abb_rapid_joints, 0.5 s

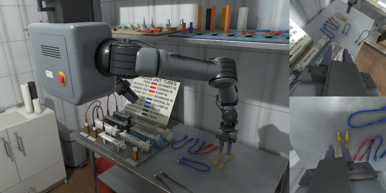R joints 79 41 -123 64 -50 8 -71, 530 -403 940, 0 0 -100, -17 99 0, 27. L joints 25 53 -41 134 -56 -24 70, 379 74 1152, 32 -65 -69, -90 -44 -1, 36. Torso joints 626. Base. Camera -456 -778 1615, 69 64 -35, 67 -74 -3
T_ROB_R: MoveAbsJ [79.1,40.9,-122.5,64.2,-50.1,8.5,-71.1], vmax, fine, tool0;
T_ROB_R: g_MoveTo 27.1;
T_ROB_L: MoveAbsJ [25.2,52.8,-41.4,133.9,-55.8,-24.5,70.2], vmax, fine, tool0;
T_ROB_L: g_MoveTo 36.4;
Set_torso [625.6];
Set_base [0.0,0.0,0.0];

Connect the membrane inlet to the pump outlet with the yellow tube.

T_ROB_R: MoveAbsJ [73.6,37.2,-122.3,57.3,-46.7,9.6,-71.0], vmax, fine, tool0;
Set_base [0.0,-0.4,0.0];
